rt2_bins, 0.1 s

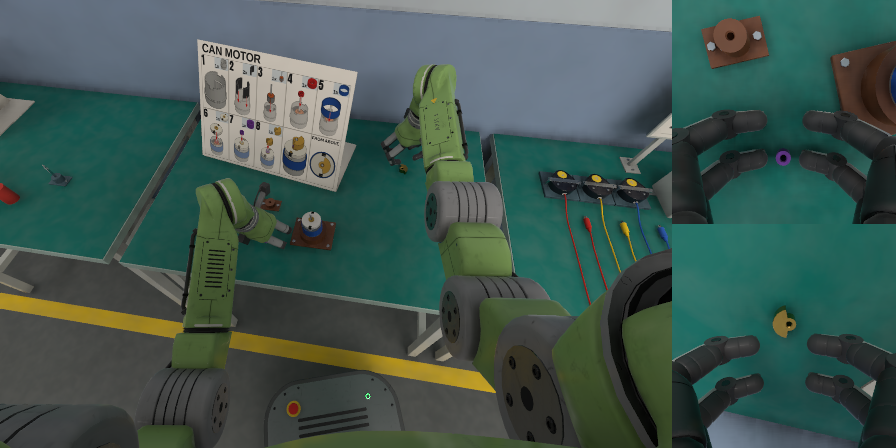R 689 -289 42, 17 3 -98, -17 98 0, 36, tips 18 -26 131, 18 26 131, -18 26 131, -18 -26 131. L 515 96 6, 29 -18 -94, -52 -85 0, 26, tips 19 21 131, 18 -21 130, -18 -21 130, -18 21 130. Base. Camera 102 -11 687, 52 -8 -85, -15 -99 0

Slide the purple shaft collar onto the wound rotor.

0 128 128 128 128 128 128 183 128 128 128 128 128 128 128 128 128 128 128 128 129 128 128 129 127 127 203 128 128 128 128 128 128 128 128 128 128 128 128 128 128 128
